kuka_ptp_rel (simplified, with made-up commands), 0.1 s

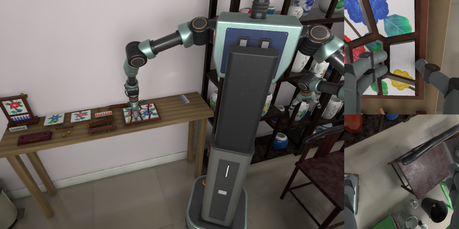R joints -52 52 140 0 -71 127, 273 -381 208, 40 -28 -87, 9 -94 34, 126, tips 0 -75 146, 12 74 147, -12 74 147. L joints -56 64 73 91 -25 -6, 105 644 40, 8 4 -100, -89 -44 -9, 41, tips 0 29 146, 12 -29 147, -12 -29 147. Torso joints 902. Base. Camera -965 67 946, 77 23 -60, 28 -96 0

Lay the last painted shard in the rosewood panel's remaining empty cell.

L: PTP_REL {A1 -2.31, A2 2.04, A3 1.44, A4 1.61, A5 1.44, A6 1.02}
L: GRIP(41.8)
